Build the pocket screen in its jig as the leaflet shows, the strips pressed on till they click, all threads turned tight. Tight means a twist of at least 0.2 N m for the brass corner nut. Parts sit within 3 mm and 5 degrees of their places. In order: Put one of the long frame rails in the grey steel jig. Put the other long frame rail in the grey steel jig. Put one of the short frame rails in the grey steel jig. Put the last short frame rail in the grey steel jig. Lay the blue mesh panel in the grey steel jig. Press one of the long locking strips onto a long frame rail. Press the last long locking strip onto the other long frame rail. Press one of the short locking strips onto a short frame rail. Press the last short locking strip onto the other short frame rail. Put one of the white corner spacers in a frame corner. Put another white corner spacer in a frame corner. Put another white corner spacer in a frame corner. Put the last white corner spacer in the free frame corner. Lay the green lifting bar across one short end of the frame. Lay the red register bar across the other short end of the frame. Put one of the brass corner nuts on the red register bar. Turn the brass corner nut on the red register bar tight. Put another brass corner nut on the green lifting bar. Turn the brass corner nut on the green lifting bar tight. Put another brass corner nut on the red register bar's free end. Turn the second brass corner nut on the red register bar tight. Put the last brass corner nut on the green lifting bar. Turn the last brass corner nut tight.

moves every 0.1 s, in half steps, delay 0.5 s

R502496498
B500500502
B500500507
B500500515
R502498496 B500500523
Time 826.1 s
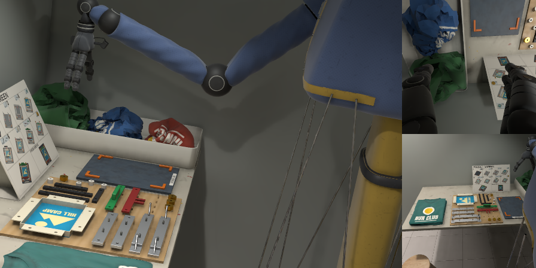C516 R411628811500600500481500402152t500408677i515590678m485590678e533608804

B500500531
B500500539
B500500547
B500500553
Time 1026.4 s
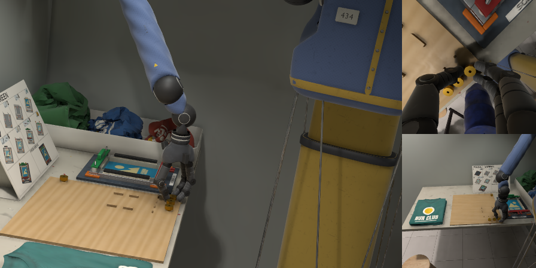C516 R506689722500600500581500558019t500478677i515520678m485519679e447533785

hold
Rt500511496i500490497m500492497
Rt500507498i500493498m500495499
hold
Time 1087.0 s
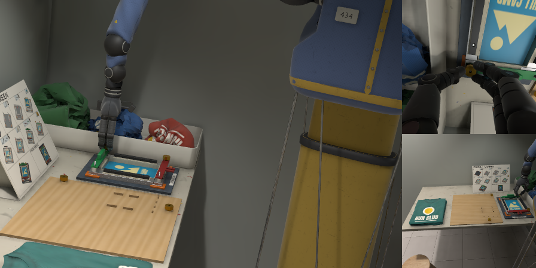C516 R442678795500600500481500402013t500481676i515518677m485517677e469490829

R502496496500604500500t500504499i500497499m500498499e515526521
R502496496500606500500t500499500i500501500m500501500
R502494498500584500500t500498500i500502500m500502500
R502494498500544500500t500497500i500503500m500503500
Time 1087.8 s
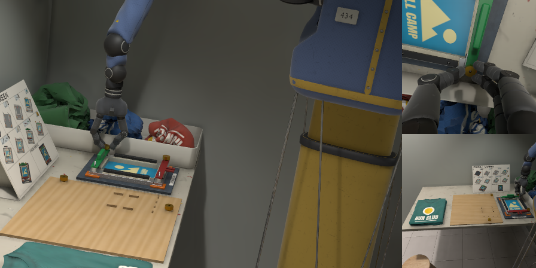C516 R443678794500600500401500510016t500480677i515519678m485518678e477497839

R502498502500436500500m500501500
R502498502500406500500t500499500m500501500
R502498500500396500500m500502500
R500498498500396500500e476488470
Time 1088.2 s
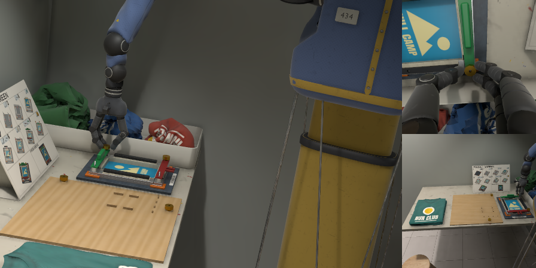C516 R443678794500600500402500521021t500477677i515522678m485520678e477497840

R500496500500396500500t500499500
R502496502500398500500
R500496502500398500500e478492471
R500498500500398500500
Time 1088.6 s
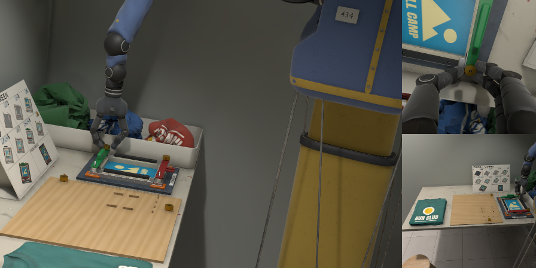C516 R443678795500600500404500474022t500477677i515522678m485521678e473494835

R500498500500398500500
R502498500500396500500
R500498498500396500500e482496475
R500498498500398500500
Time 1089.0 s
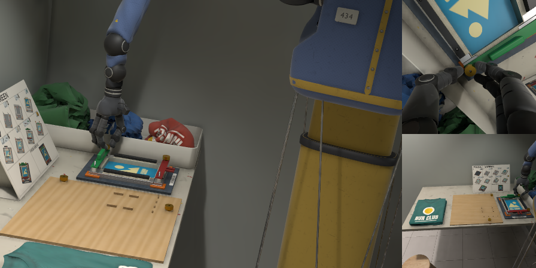C516 R443678795500600500447500415024t500476677i515522678m485523678e470490830

R500498500500398500500
R500496500500398500500e482502475
R500496498500398500500
R500498498500398502500
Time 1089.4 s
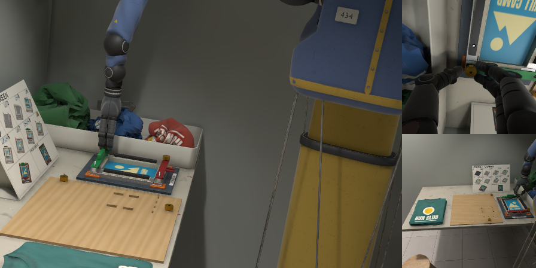C516 R442678795500600500519500402024t500476677i515522678m485523678e466488825

R502498498500398500500e487506481
R502498496500398500500
R502496498498398500500
R504498498498398500500
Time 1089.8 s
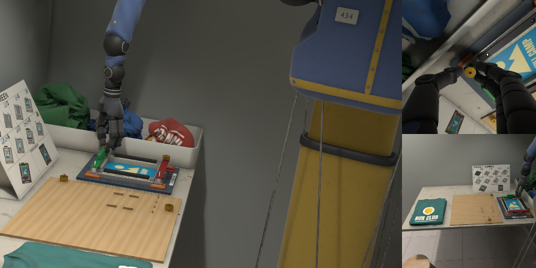C516 R442678794501600500580500440024t500476677i515522678m485523678e464486821

R504496500500398500500
R504498498500396500500e489506483
R504496498500398500500
R504498498500398500500
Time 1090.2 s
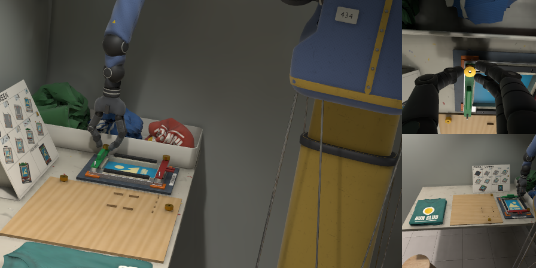C516 R441678794500600500600500509024t500476677i515522678m485523678e462485817

R504496500500398502500
R504498500498398500500e491506487
R506498500498398500500
R504498500500398500500t500503500i500498500m500499500
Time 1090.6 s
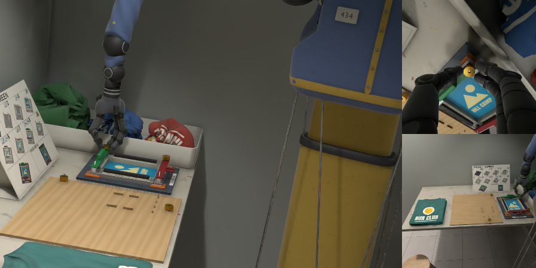C516 R442678794501600500567499574024t500476677i515522678m485523678e460484814

R506498500500398500500t500505500i500495500m500496500
R504496500500398500500t500505500e491506487
R504496502500416500500t500502500i500495500m500496500
R502498500500454500500t500499500i500501500m500496501
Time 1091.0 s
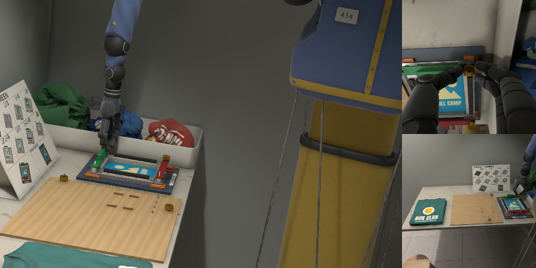C516 R442678794500600500500500600024t500476677i515522678m485523678e458483811

R502498502m500496501
Rt500505499i500496499m500499500
Rt500509497i500492498m500497498
R502498500500518500500t500508498i500494499m500499498
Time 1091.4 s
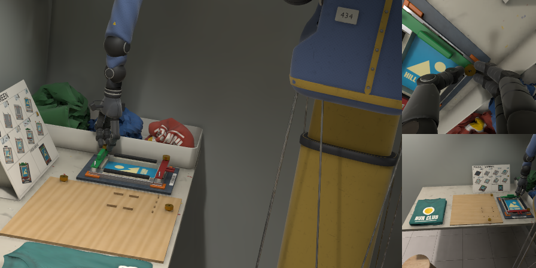C516 R443678794500600500433500574018t500479677i515520678m485519678e457483809

R502498500500558500500t500507497i500495498m500497498
R500496500500590500500t500508497i500494498m500496498e505512514
R500496500500602502500t500509496i500493497m500495498
R500496500500602502500t500510496i500492497m500495498
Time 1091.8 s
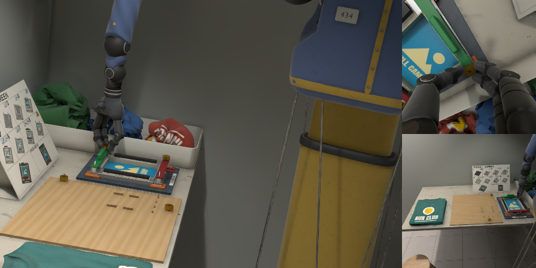C516 R443678794500600500425500566016t500479677i515519678m485517679e457483808

R500496500500602500500t500511496i500492497m500494498
R500496500500602500500i500491497e505514514
R500496500500602500500
R500496502500602500500m500494498
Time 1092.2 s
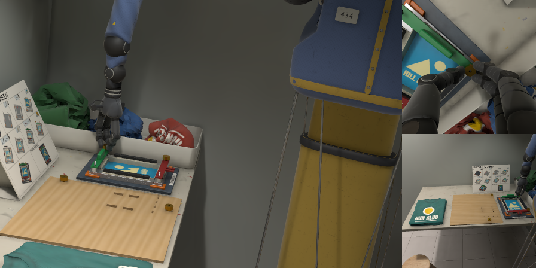C516 R442678793501600500461500592014t500481676i515518678m485517677e458483811

R500496502500602500500
R500496502500604500500e505512512
R502496502500604500500
R502496504502602500500
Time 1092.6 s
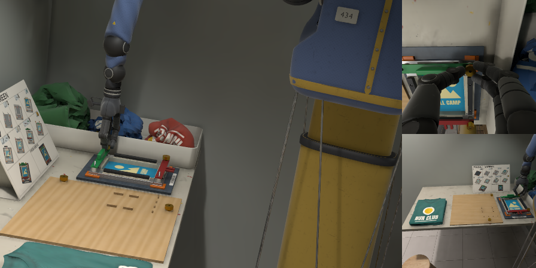C516 R442678793500600500533500594013t500481676i515518678m485517677e460484813

R502496504502602500500e505512512
R502496502500602500500
R504496504500604500500e509516519
R504496504500602500500
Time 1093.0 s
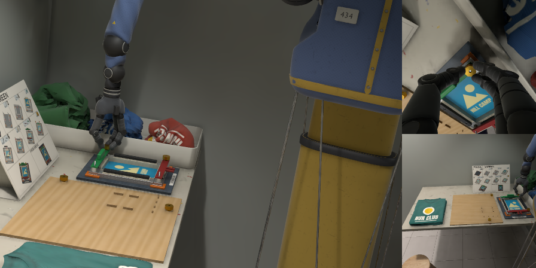C516 R441678794500600500588500547013t500481676i515518678m485517677e461485816

R504496502500602500500
R504496502500602500500
R504496502500604500500e507516514
R504496500500604500500
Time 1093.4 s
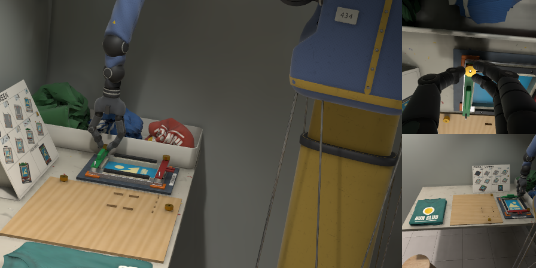C516 R441678794500600500597500476013t500481676i515517678m485517677e463486820

R504494500500604500500e509518517
R504494500500602500500
R504496500500602500500e511518519
R504496498500602500500
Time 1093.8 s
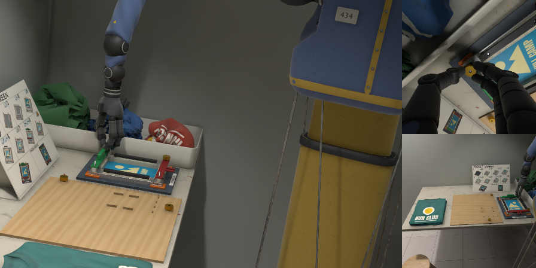C516 R442678795500600500555500417013t500481676i515517678m485517677e465487824

R504494498500602500500e513520521
R504494498500604500500
R504496498500604500500e513524521
R504496498500602500500m500495499
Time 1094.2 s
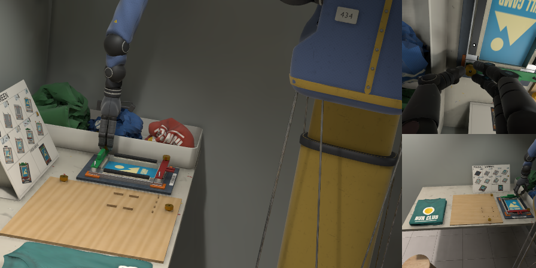C516 R442678795500600500484500401013t500481676i515518678m485517677e468489828

R502494496500602500500t500505498i500496498m500498499
R502494496500602500500t500499500i500501500m500500499e515526521
R502496496500590500500t500498500i500502500m500501500
R502496498500554500500t500497500i500503500m500503500
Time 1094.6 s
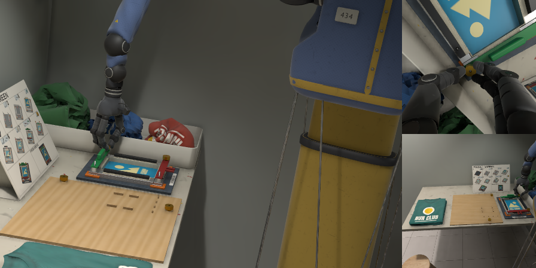C516 R443678795500600500422500438013t500481676i515518678m485517677e472493834

Rt500497500i500503500m500503500
hold
Ri500502500m500501500
R502498500500486500500i500501500
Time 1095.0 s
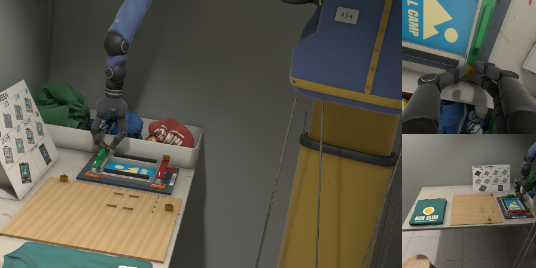C516 R443678794500600500400500506016t500480677i515519678m485518677e476497839

R502496500500448500500e485496483
R502496502500412500500m500501501
R502498502500398500500
R502498500500396500500t500499500e474488468
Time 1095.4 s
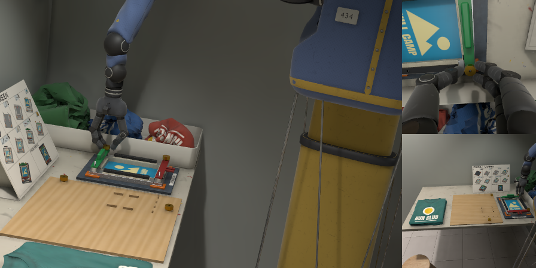C516 R443678794500600500402500521022t500477677i515522678m485521677e477497839

R500498500500398500500m500501500
R500498502500398500500
R500498500500398500500e478494471
R500496500500396500500
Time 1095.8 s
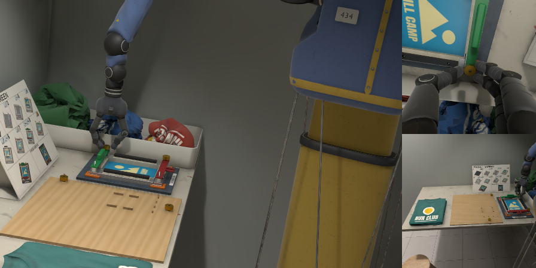C516 R443678795500600500402500479023t500476677i515522678m485521678e473494835

R500496500500398500500
R500498500500398500500
R500498498500398500500e480500473
R500498500500398500500
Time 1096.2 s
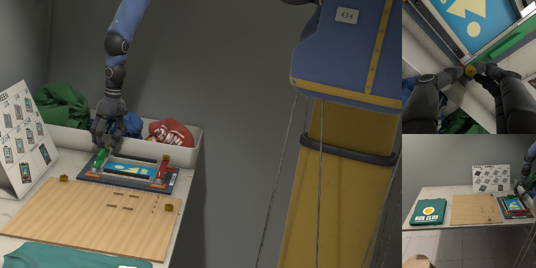C516 R442678795500600500442500418024t500476677i515523678m485522678e470491830

R500496500500396502500
R500498500500396502500e484500477
R502498498500398500500
R502498496500398500500
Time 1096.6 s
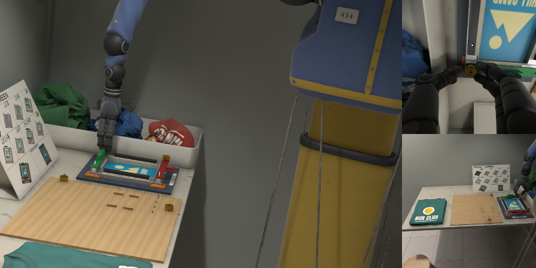C516 R442678795501600500513500401024t500476677i515523678m485523678e466488825

R502496498500398500500
R502496496500398500500e487500479
R502498498500398500500
R504498500500398500500e489508485
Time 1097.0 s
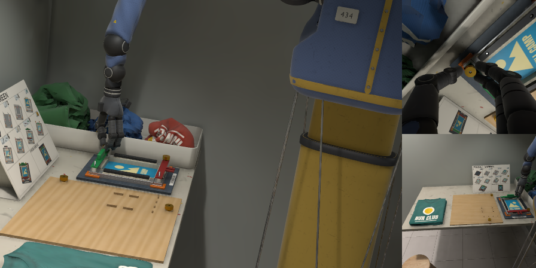C516 R442678795500600500576500436024t500476677i515523678m485523678e464487821

R502496498500398500500
R502496498498398500500
R504498498498398500500
R504498498500396500500e489506483
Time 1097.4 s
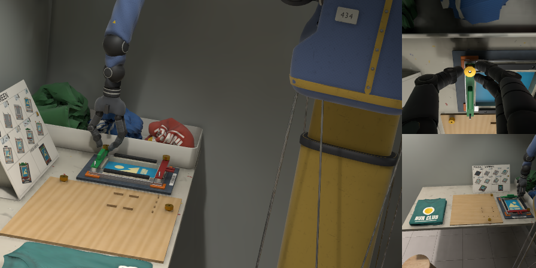C516 R442678794500600500600500504024t500476677i515523678m485523678e462485817

R506498498500396500500
R504496498500398500500
R506496500500398500500
R504498500498398500500e491506487
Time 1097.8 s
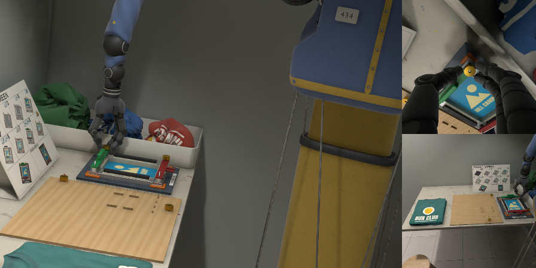C516 R442678794500600500572500570024t500476677i515523678m485523678e460484814

R504498500498398500500t500505500i500495500m500495500
R504498502500398500500
R506498502500406500500t500505500i500495500m500495500
R504498500500442500500t500501500i500499500m500495500
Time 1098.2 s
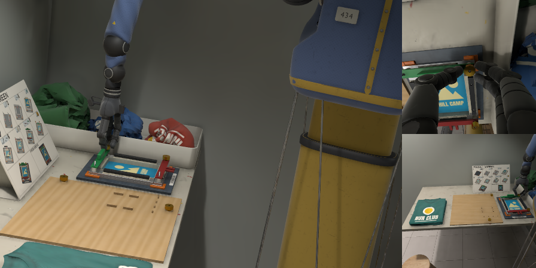C516 R442678793500600500505500600024t500476677i515523678m485523678e458483811

Rm500495500
Rt500503499i500496499m500499500
Rt500508497i500493497m500496498
R502496500500510500500t500510496i500491497m500495497
